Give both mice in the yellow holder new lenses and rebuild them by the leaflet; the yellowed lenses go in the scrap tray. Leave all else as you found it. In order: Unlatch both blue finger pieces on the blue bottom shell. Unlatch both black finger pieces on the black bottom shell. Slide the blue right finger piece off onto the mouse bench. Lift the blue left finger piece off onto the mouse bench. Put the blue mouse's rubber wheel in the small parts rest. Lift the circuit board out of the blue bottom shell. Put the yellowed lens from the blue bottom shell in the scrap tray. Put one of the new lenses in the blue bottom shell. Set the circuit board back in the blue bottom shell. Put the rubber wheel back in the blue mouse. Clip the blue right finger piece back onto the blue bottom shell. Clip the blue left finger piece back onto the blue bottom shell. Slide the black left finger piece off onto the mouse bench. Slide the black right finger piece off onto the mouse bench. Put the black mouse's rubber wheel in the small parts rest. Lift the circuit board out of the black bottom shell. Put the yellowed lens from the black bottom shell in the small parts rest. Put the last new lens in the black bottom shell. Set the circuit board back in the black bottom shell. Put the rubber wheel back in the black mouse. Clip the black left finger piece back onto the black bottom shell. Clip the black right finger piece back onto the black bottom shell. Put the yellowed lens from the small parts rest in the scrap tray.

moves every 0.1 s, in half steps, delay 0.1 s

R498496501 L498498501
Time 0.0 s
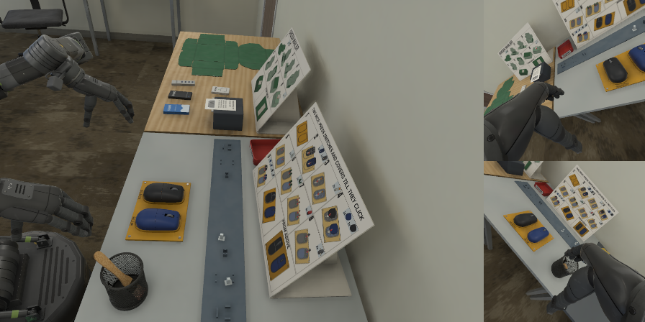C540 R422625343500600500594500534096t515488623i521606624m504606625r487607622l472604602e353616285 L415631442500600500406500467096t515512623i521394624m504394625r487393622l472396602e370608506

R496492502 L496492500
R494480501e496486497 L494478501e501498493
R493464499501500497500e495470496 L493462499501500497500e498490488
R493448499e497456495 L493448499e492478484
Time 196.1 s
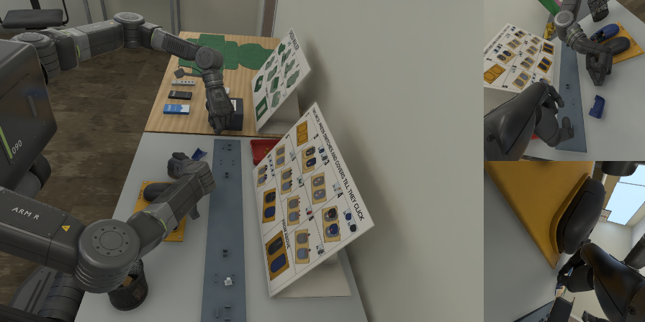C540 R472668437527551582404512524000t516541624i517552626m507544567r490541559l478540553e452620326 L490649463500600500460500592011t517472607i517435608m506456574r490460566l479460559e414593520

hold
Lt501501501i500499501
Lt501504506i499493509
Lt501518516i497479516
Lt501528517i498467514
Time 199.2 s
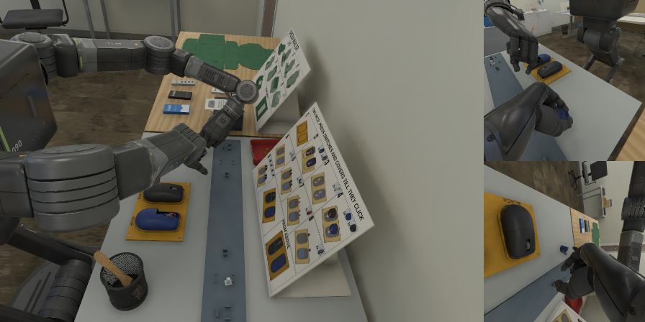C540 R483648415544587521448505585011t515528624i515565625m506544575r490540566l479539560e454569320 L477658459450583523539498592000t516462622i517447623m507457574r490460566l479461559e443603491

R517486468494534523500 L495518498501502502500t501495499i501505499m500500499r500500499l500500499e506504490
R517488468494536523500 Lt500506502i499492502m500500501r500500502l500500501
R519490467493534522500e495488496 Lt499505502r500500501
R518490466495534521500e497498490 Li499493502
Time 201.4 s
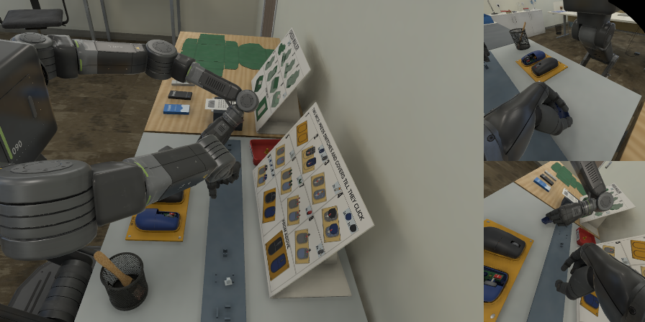C540 R495646394500600501518499598011t515528624i515565625m506544575r490540566l479539560e451570310 L477663459451584526542497590004t515467625i516440626m507457574r490460566l478461559e444604489

L497510499
L497508499
L497506499
L499506498
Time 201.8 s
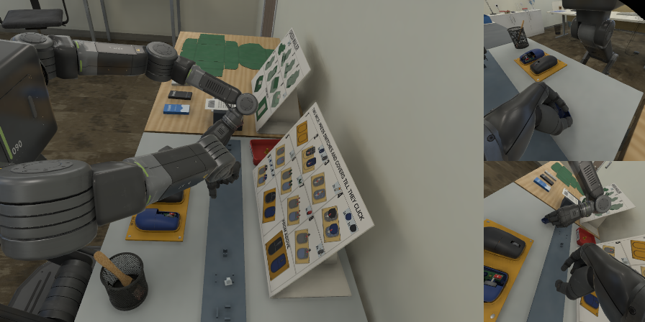C540 R494646394500600501518499598011t515528624i515565625m506544575r490540566l479539560e451570310 L477666459452584526543497590004t515467625i516440626m507457574r490460566l478461559e444605489

L499506498
hold
hold
hold
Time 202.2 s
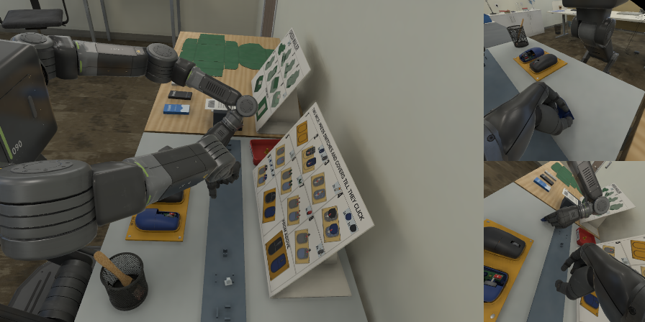C540 R494646394500600501518499598011t515528624i515565625m506544575r490540566l479539560e451570310 L477667459452584525543497590003t515467625i516440626m507457574r490460566l478461559e444606488

L497498499496500502500t500493500i500505500
L497498499493500504500
L497500499493500504500t500493500i500506500
Lt501500499i501505500
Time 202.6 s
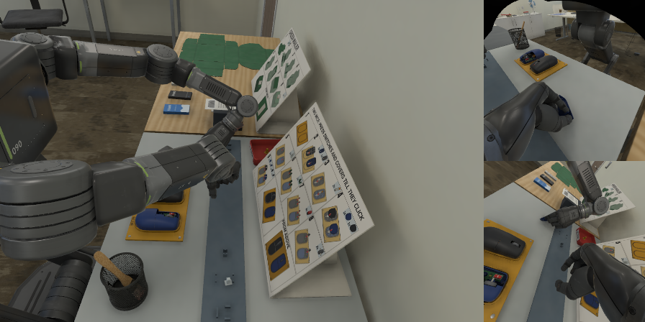C540 R494646394500600501518499598011t515528624i515565625m506544575r490540566l479539560e451570310 L477667459450584523543501590000t515462625i516443626m507457574r490460566l478461559e444607488

L497498499t501493498i501505498m500500499r500500499l501500499
Lm500500497r500500497l501500498
Lt501490498i501506498l500500497
Lm500500497r500500497
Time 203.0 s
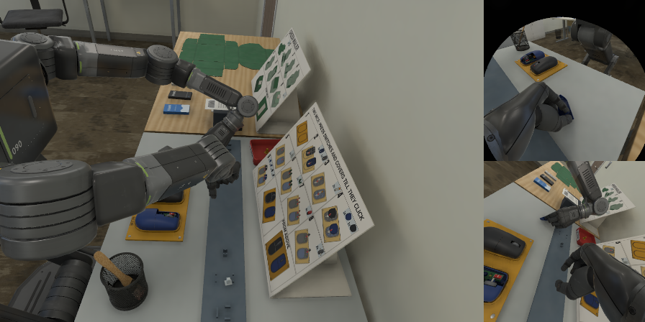C540 R494646394500600501518499598011t515528624i515565625m506544575r490540566l479539560e451570310 L477667459450584522543502590000t515462625i516445626m507457572r490460564l479461558e444607487

Lm500500497r500499498l500499498
hold
hold
hold
L497494499
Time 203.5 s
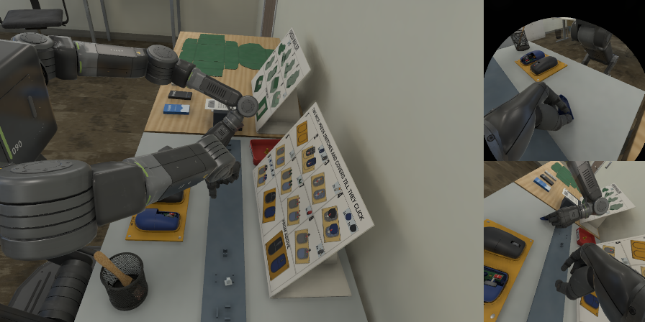C540 R494646394500600501518499598011t515528624i515565625m506544575r490540566l479539560e451570310 L477667459450584522543502590000t515462625i517445626m507457569r490459562l479460556e444607487

L497492499
L497488499
L499484498
L499482498
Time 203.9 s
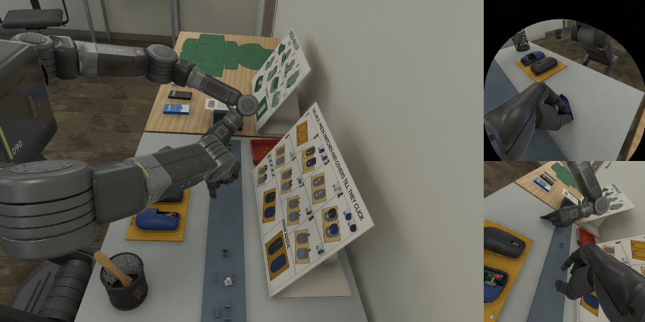C540 R495646394500600501518499598011t515528624i515565625m506544575r490540566l479539560e451570310 L477666459450584522543502590000t514461625i517445626m507457569r490459562l479460556e444606488

L497486499
L497492499
hold
hold
L497496495497490490500
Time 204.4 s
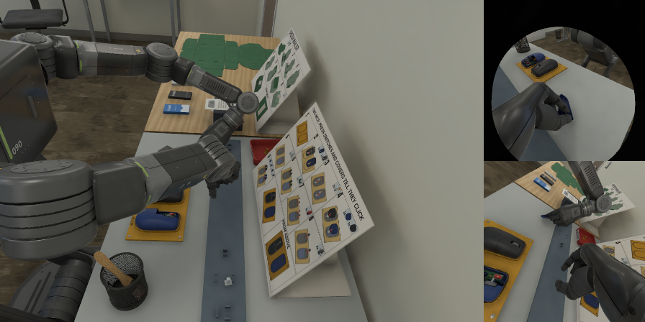C540 R494646394500600501518499598011t515528624i515565625m506544575r490540566l479539560e451570310 L477664459450584522543502590000t514461625i517445626m507457569r490459562l479460556e444606489

L495494491493482483500
L494490492492478477500
L494492489492478477500
L494492489492478477500e462486552
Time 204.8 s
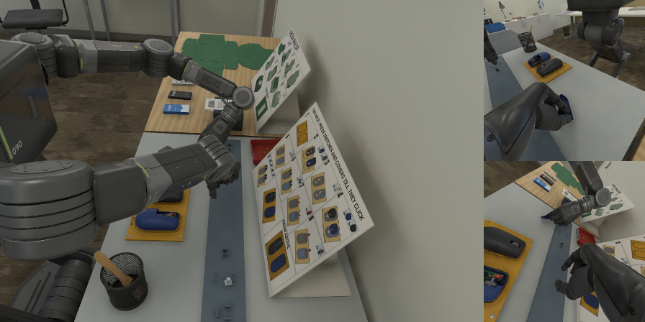C540 R494646394500600501518499598011t515528624i515565625m506544575r490540566l479539560e451570310 L477664458456589515535501594000t514461625i517445626m507457569r490459562l479460556e439604496

L494492489494478476500
L494492489494478476500
L493494488496478475500
L493494488496476475500
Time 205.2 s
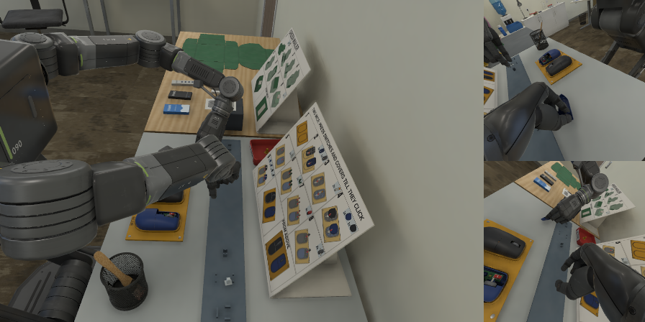C540 R495646394500600501518499598011t515528624i515565625m506544575r490540566l479539560e451570310 L477663455470595506520500598000t514461625i517445626m507457569r490459562l479460556e431602506

L495492487496476475500
L493494488499478476500
L493494488500478475500
L494494485500478475500
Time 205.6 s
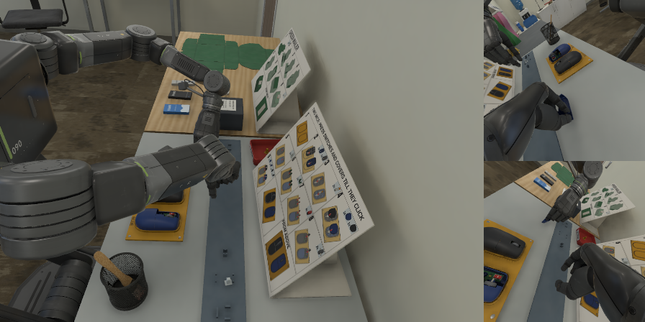C540 R494646394500600501518499598011t515528624i515565625m506544575r490540566l479539560e451570310 L476662453488599501503499600000t514461625i517445626m507457569r490459562l479460556e420600516

L494496485500478475500
L494496485501478477500
L493498486503478476500
L493496486505480475500
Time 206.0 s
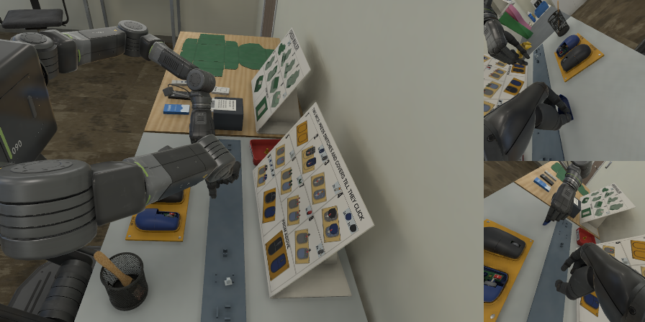C540 R494646394500600501518499598011t515528624i515565625m506544575r490540566l479539560e451570310 L476662450504600501487499599000t514460625i517446626m507457569r490459562l479460556e413599520

L493498483506480477500
L493498483506478477500e486488507
L495498482506478477500
L493498483508480476500
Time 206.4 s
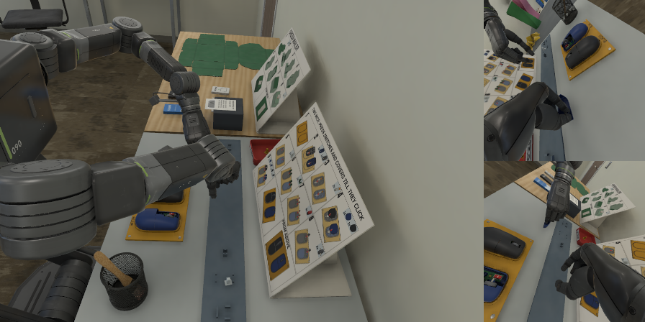C540 R494646394500600501518499598011t515528624i515565625m506544575r490540566l479539560e451570310 L476662448518598506475498597000t514460625i517446626m507457569r490459562l479460556e410598522

L493500483510480477500
L493500483510478477500
L495500482510478477500
L498500483511478478500
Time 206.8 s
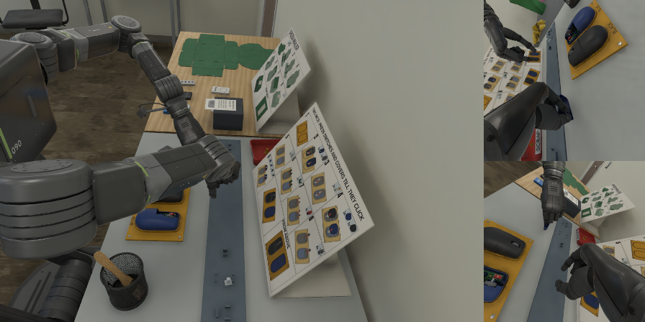C540 R494646394500600501518499598011t515528624i515565625m506544575r490540566l479539560e451570310 L476662445531594516461498592000t514460625i517446626m507457569r490459562l479460556e409599522

L498500483511478478500
L497502481513478477500
L497502481514478479500
L499502480516478478500
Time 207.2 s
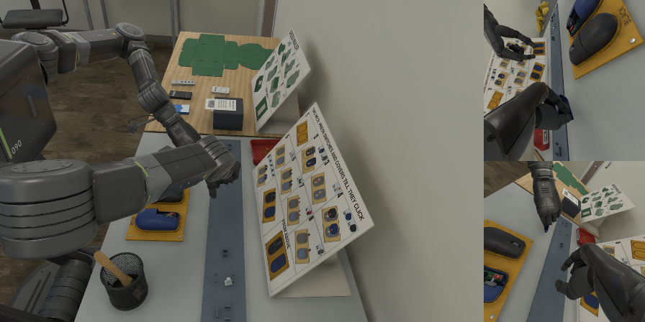C540 R494646394500600501518499598011t515528624i515565625m506544575r490540566l479539560e451570310 L476663442542586530446498584000t514460625i517446626m507457569r490459562l479460556e414606518

L499502480517480480500
L497504481517480480500
L498504483518478482500
L498504483518478482500
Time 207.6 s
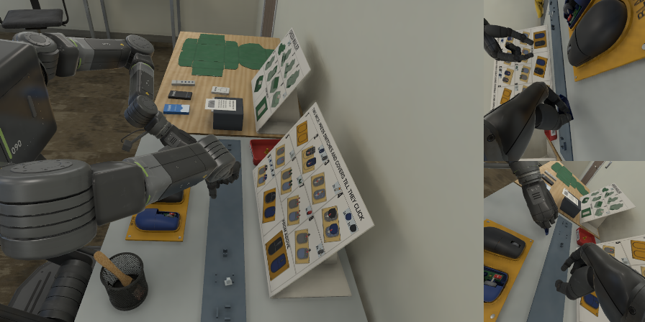C540 R494646394500600501518499598011t515528624i515565625m506544575r490540566l479539560e451570310 L476663440547577543435497576000t514459625i517446626m507457569r490459562l479460556e420612513

L499504480518478484500e550536440
L499504480518480484500
L499504480521480484500
L498506483522478486500
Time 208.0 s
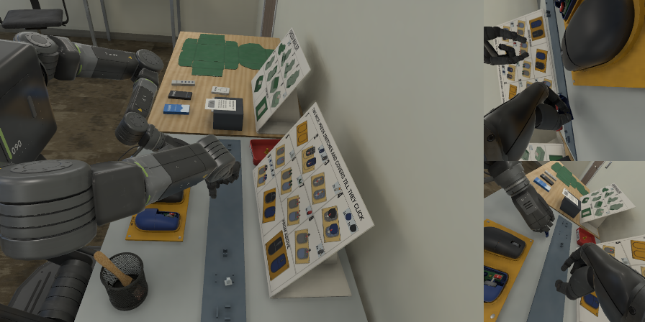C540 R494646394500600501518499598011t515528624i515565625m506544575r490540566l479539560e451570310 L476664437548565558424497565000t514459625i517446626m507457569r490459562l479460556e429619502

L498504483520480487500
L498502488513488491500
hold
L498498501502498499500t500494498r499500499l500500499
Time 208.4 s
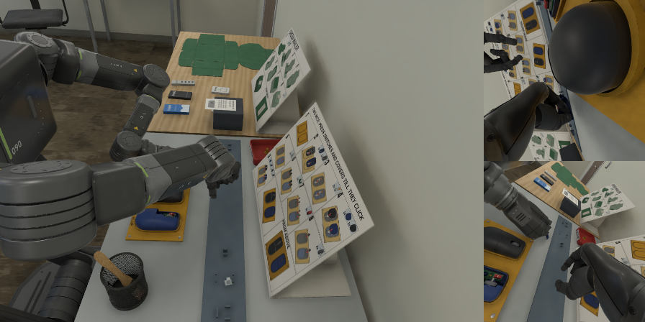C540 R495646394500600501518499598011t515528624i515565625m506544575r490540566l479539560e451570310 L476665434545553572416496555000t514459625i517446626m507457569r490459562l479460556e435626490

hold
hold
L499504498
L499508498
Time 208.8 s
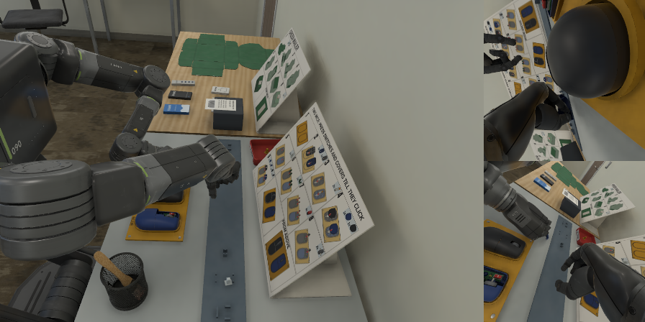C540 R494646394500600501518499598011t515528624i515565625m506544575r490540566l479539560e451570310 L476665434544552573416496554000t514459625i517446626m507457569r490459561l478460555e435626490

L497510499
L498506501
hold
L500500500
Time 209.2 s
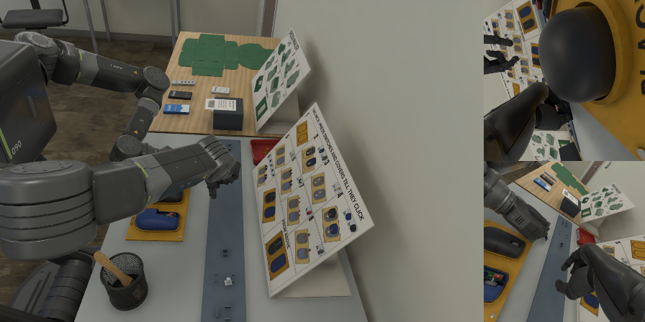C540 R494646394500600501518499598011t515528624i515565625m506544575r490540566l479539560e451570310 L476667434544553573416496554000t514459625i517446626m507457569r490459561l478460555e435627490

hold
hold
hold
Lt501497499i501503499
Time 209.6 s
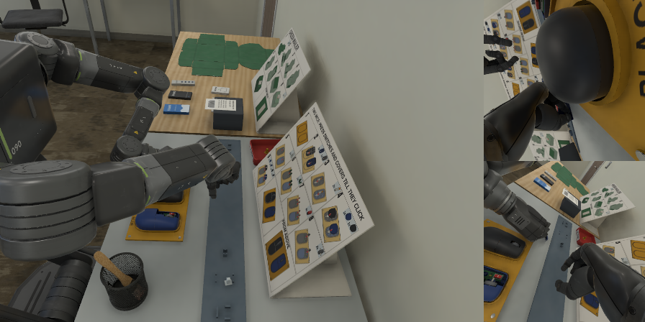C540 R494646394500600501518499598011t515528624i515565625m506544575r490540566l479539560e451570310 L476667434545553573416496554000t514459625i516446626m507457569r490459561l478460555e435627490

Lt500499500i501500500
Lt500501500i500499500
Lt499502500i499498500
Lt500502500i499498500
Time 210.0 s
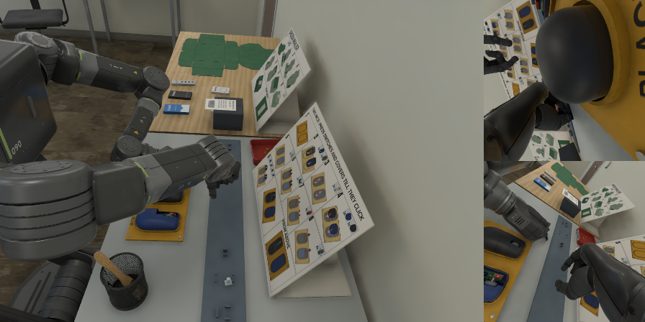C540 R494646394500600501518499598011t515528624i515565625m506544575r490540566l479539560e451570310 L476667434545553572416496554000t514461625i517444626m507457569r490459561l478460555e435627490

Lt500503500i499497500
Lt501504500i500496500m500500502r500500502l500500502
Li500498499r500501503
Lm500500502
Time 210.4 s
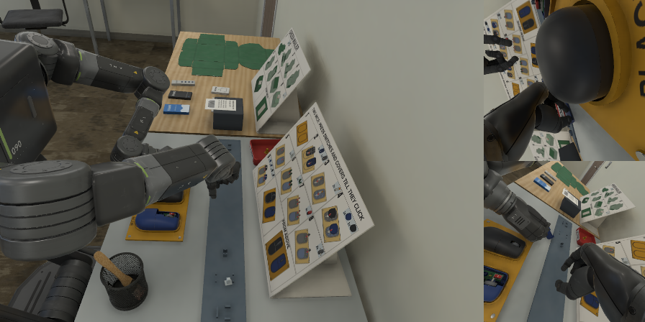C540 R494646394500600501518499598011t515528624i515565625m506544575r490540566l479539560e451570310 L476667434545553573416496554001t514465625i516441626m507457570r490460562l478460556e435627490

Lm500500502r500500502l500500502
Lm500500502r500500502
Lm500500502
Lm500500502r500500502
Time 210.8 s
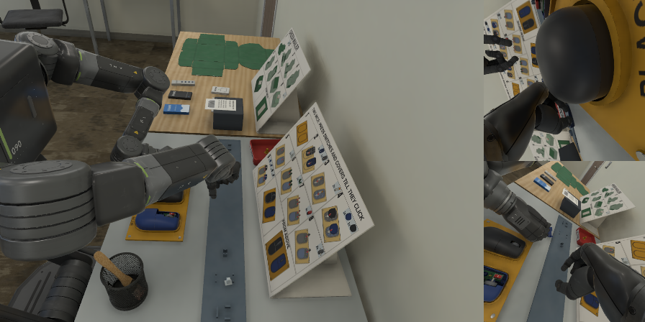C540 R494646394500600501518499598011t515528624i515565625m506544575r490540566l479539560e451570310 L476667434545553573416496554002t514465625i516441625m507457573r490460565l478460558e435627490

Ll501501501
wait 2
L498482501
L498466501498500501500
L499464503492504506500
L500474504486506512500
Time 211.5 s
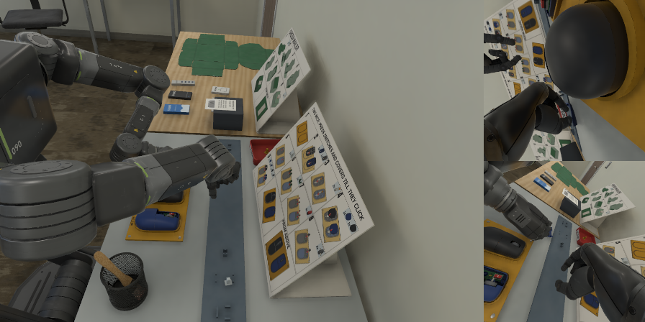C540 R494646394500600501518499598011t515528624i515565625m506544575r490540566l479539560e451570310 L476664434545553572416496554002t514465625i516441625m507457574r490460566l479461559e435626490

L500482509478508518500e483470545
L503484510473510521500e476464553
L504484512469512523500
L504486512469512523500
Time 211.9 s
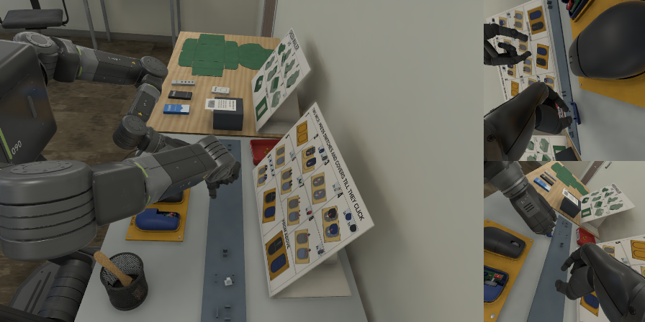C540 R494646394500600501518499598011t515528624i515565625m506544575r490540566l479539560e451570310 L477660436541569560420495560002t514465625i516441625m507457574r490460566l479461559e430618501

L503486510469512523500
L503488510470512525500
L504488512470510525500
L504488512471510527500
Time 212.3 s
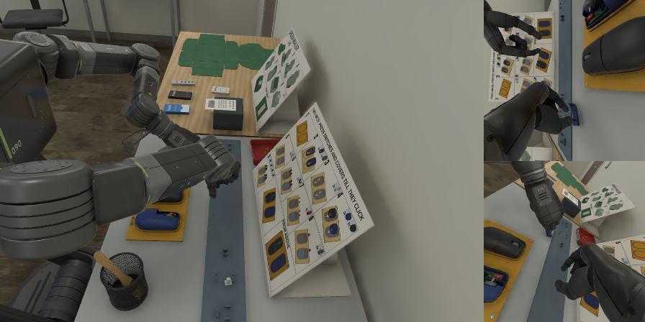C540 R494646394500600501518499598011t515528624i515565625m506544575r490540566l479539560e451570310 L477659437532586541427495568002t514466625i516441625m507457574r490460566l479461559e423612511

L506488511474512527500
L506490511475512529500
L506492511475512529500
L506492511475512529500
